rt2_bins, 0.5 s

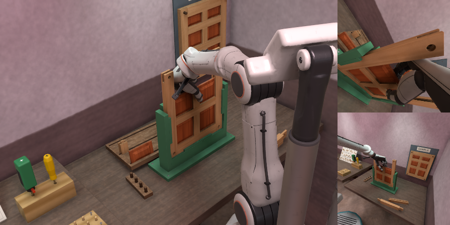R 523 -421 304, -16 -51 -85, 96 -29 0, 37, tips 21 37 177, 34 96 178, 9 96 178, -14 57 94, -31 56 85. Base. Camera -205 745 1133, 49 -67 -55, -83 -56 -5

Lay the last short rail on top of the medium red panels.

0 128 128 133 128 128 128 186 128 128 128 128 128 128 128 128 128 128 128 128 128 128 128 128 128 128
